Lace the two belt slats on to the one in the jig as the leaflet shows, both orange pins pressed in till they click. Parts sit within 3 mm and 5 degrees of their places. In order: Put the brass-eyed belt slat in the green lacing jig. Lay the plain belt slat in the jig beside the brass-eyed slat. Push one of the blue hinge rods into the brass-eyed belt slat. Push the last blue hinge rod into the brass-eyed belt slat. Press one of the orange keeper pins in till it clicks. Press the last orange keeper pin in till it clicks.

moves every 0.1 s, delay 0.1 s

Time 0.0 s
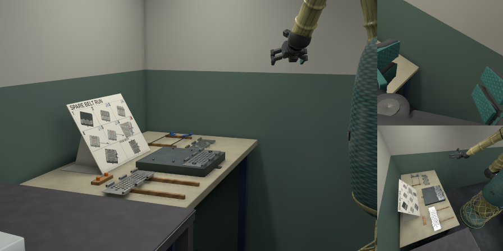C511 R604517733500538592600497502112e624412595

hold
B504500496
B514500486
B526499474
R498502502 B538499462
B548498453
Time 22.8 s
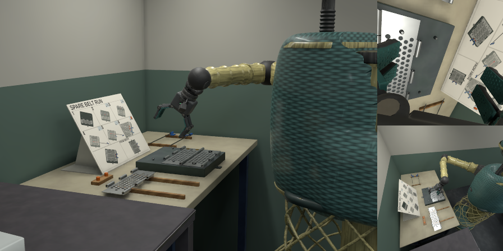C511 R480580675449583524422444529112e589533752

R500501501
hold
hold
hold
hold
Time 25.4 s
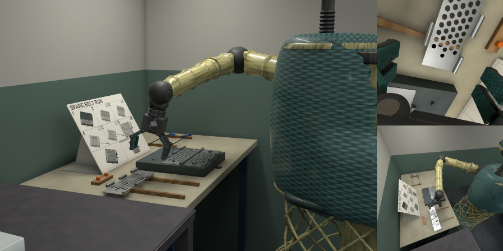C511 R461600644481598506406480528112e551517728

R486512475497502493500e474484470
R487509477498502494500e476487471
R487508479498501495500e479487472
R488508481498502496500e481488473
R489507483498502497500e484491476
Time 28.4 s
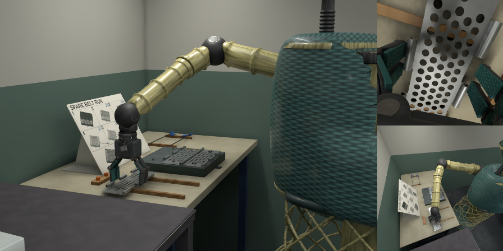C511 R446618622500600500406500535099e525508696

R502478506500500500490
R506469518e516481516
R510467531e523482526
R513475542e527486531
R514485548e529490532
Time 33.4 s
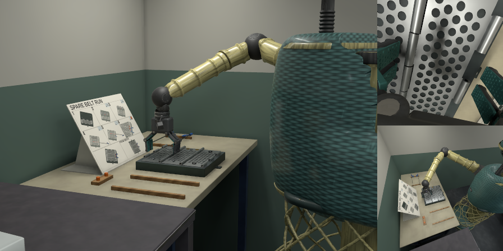C511 R472611703500600500406500535112e574504740

R514490543501500502500e529499514
R515494549502500503500e531500514
R515496550503500504500e532500513
R515496549504500505500e534500513
R515496549505500506500e534500512
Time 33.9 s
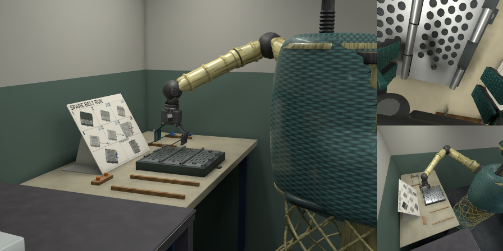C511 R480607728494600504407493535112e590502747

R515496549506500507500e535500511
R515496550507500508500e536501510
R515496550508500510500e538501509
R515495550508500511500e539502508
R515494550509500513500e541505508
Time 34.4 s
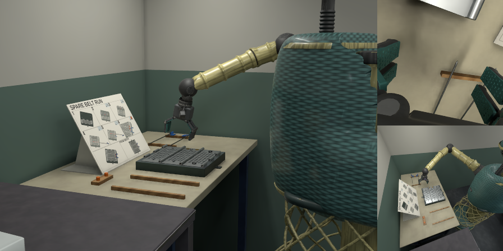C511 R488605756479596516409474533112e610503753

R515494550510500514500e542507507
R515494550509500514500e541510506
R514495549508500514500e539513505
R514496550507500513500e537515504
R515498550504500512500
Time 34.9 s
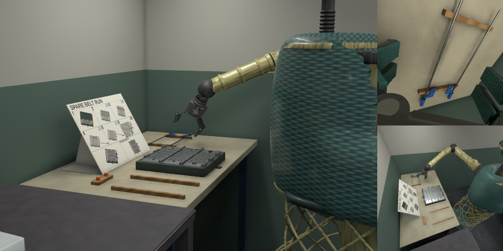C511 R497602784456584531419448527112e632508757

R515501549499499507500
R515504549494498501500e509512502
R514505549492498498500e503514502
R514507549493499497500e497515502
R513507549495499498500e492518503
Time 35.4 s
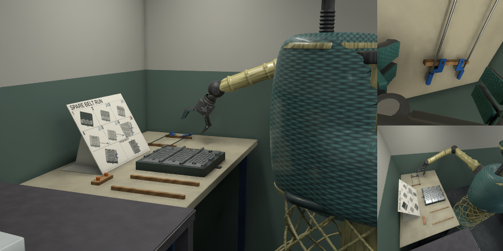C511 R506603812450583523422445529112e641515758

R511509546497499498500e488518503
R505511534498500498500e485515502
R499511520e488513501
R498506508e493507501
R499501502501500500500e497500500
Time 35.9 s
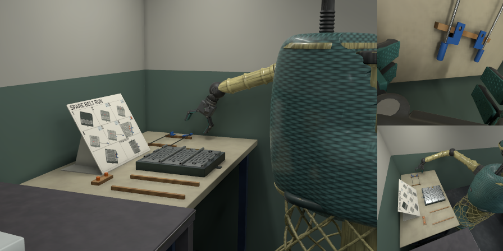C511 R510609831452586518420449531112e635525759

hold
hold
hold
R500499499
R500498498
hold
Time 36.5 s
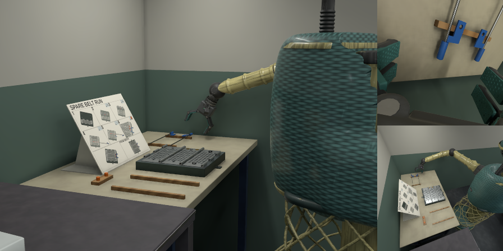C511 R509609831452586518420449530112e634525759

hold
hold
R498502500500500500460
R497505500500500500460
R496507500500500500460
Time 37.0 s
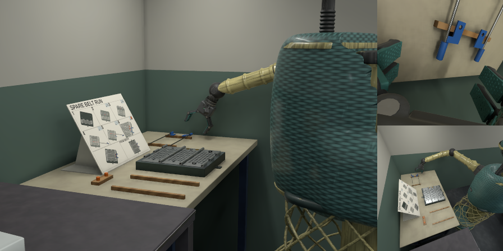C511 R509610831452586518420449530101e634525759

R496507501500500500460
R496506501500500500460
R496506500500500500468
R496507500
R496507501
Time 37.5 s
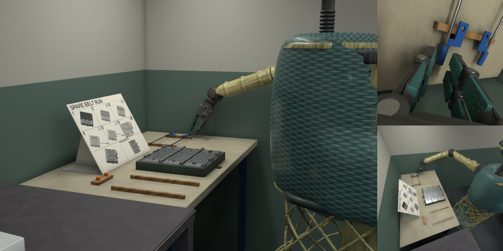C511 R507614832452586518420449531023e631527759

R496506501
R496505500
hold
hold
hold
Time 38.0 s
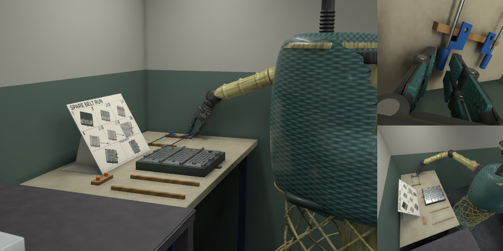C511 R505617832452586518420449531023e628528759

R500500500500500500477
hold
hold
hold
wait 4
R503490498
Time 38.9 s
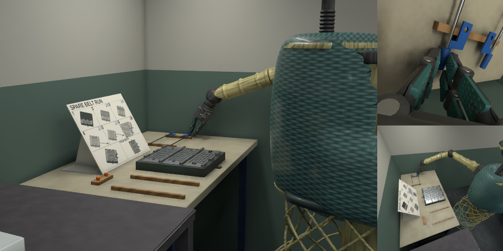C511 R505617832452586518420449531012e628528759

R509481495e516492500
R522477489e531490500
R534479484
R540485481500500501500
R542493480
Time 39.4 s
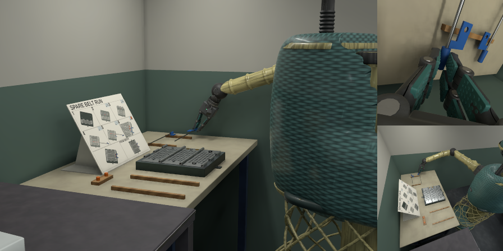C511 R514609828452586519420448530012e641523759

R543498479500499502500e555501492
R543499477500499502500e556506490
R542501474500500502500
R538503470500500502500
R528506464500500502500
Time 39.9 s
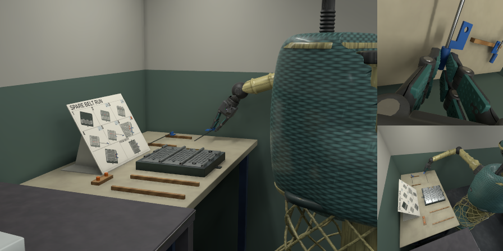C511 R538607816449584521422445529012e670523754

R518507461
R507507468
R500506478499499500500
R497503488e504506499
Re503504499
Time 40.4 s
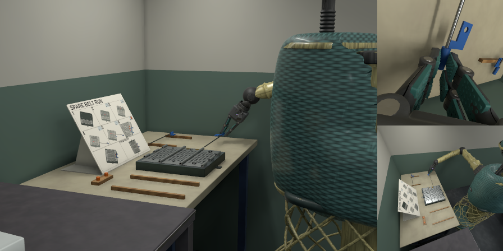C511 R546610800447582521423443529012e684525749

R501500499500500501500
hold
hold
hold
hold
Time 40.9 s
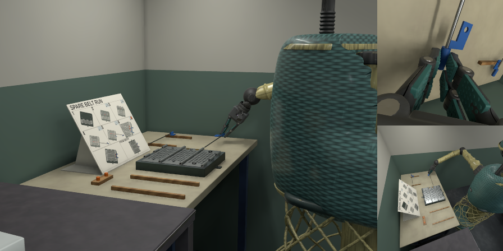C511 R546611799447582521423443529012e685526749

R500501500
hold
hold
hold
R499499498
R498499496
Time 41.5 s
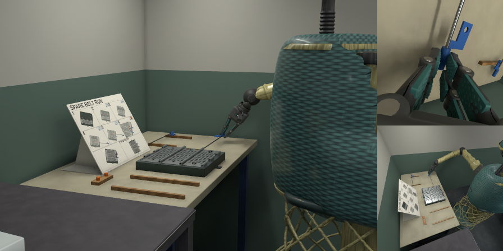C511 R546611799447582521423443529012e685526749

R497499495
R498500494
R498500494
R498499494
R497499494
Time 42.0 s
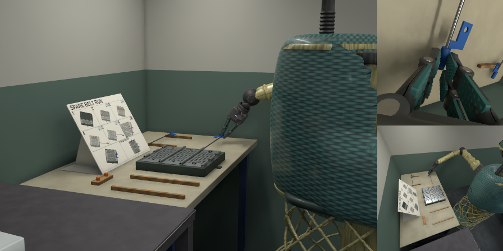C511 R545611796447582521423443529012e684526749

R497499494
R498499495
hold
hold
R500499499
hold
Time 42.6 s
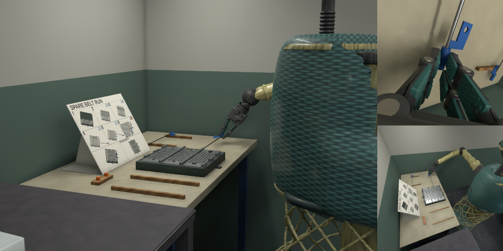C511 R544611794447582521423443529012e684526749

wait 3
R500499499
hold
hold
R495499488
R491499476
R488498468500500499500
R486498464
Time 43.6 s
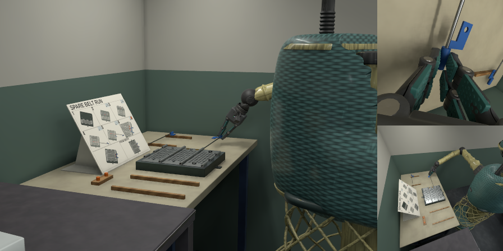C511 R541611786447582521423443529012e683525749

R485499461
R485500459e489499504
R484500458e486500505
R484499457e485498505
R484499457e483498505
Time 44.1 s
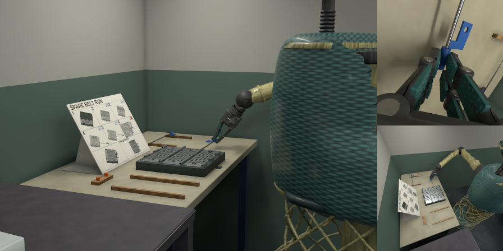C511 R533611766448583521423444529012e678524751

R484500457
R484500457
R484499458
R487499463
R489500469
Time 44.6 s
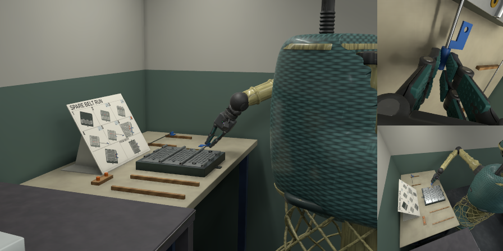C511 R524611742447582521423443529012e666522755

R492500477
R494500483
R496499491
hold
hold
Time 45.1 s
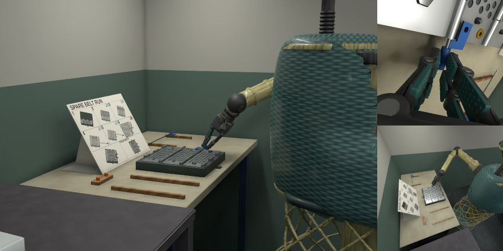C511 R520611733447583521423444529012e658521756

hold
hold
R500500499500500500511
hold
hold
hold
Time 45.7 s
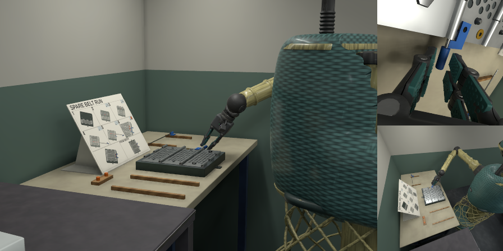C511 R520611733447583520423443529023e658521756

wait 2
R505489500
R509478503
R507473518501500500500
R500475535
R491484545501500501500e508497498
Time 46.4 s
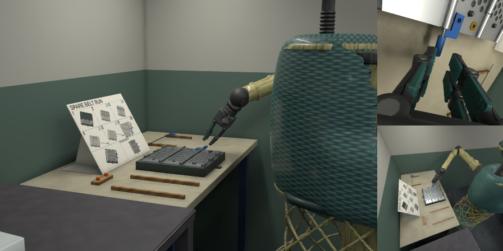C511 R523603737447582521423443529023e664519755

R486492550e498500500
R484496551502500501500e493499502
R482498550503501501500
R481499549503501502500
R481499549504501502500
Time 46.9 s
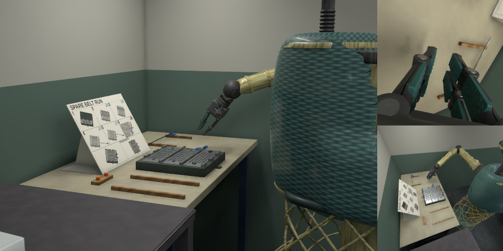C511 R516598764446581523424441528023e663517755

R481499550504501502500
R481499549
R482500549500500499500e476499503
R482500548498500497500e470503504
R481501549497500496500e466505504
